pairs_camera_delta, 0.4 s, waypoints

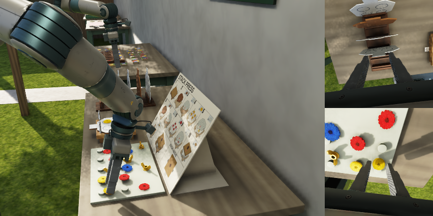R -158 233 930, -24 93 28, 22 33 -92, 40. L -228 -224 1555, 11 92 39, 21 36 -91, 52. Base. Camera 596, -2 -93 -37

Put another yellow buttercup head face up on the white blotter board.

R: position x=-3 y=+10 z=+3 rotation rx=+0.0 ry=+0.0 rz=-0.1 | L: position x=+0 y=+0 z=+0 rotation rx=+0.2 ry=+0.2 rz=-0.3 grip=-1 | base forward=+0 left=+0 turn_left=+0.0
